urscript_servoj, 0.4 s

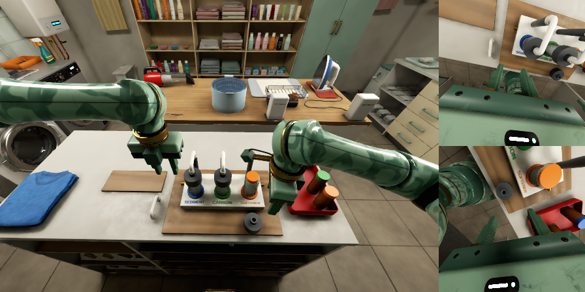R joints 66 38 -69 129 125 -135 -124, 338 -140 180, 0 -1 -100, 98 -20 0, 65. L joints 104 40 -101 118 124 -98 107, 396 148 225, 1 -1 -100, -1 -100 1, 36. Torso joints 411. Base. Head 0 45. Camera 124 1 590, 71 0 -71, 1 -100 0
servoj([1.1523, 0.6674, -1.1975, 2.2481, 2.1811, -2.3584, -2.1629]) # right
rq_move(105) # right
servoj([1.8184, 0.6984, -1.7698, 2.0606, 2.1603, -1.7075, 1.8589]) # left
rq_move(172) # left
set_torso([0.411])
set_base([0.000, 0.000, 0.0000])
set_head([0.0070, 0.7859])

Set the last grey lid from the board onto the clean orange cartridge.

servoj([0.8604, 0.5414, -1.1753, 2.1546, 1.8707, -2.3744, -2.3101]) # right
servoj([1.7200, 0.9562, -1.7984, 2.1456, 2.0260, -1.6879, 1.6948]) # left
set_base([0.000, 0.000, 0.0004])
set_head([0.0052, 0.7864])
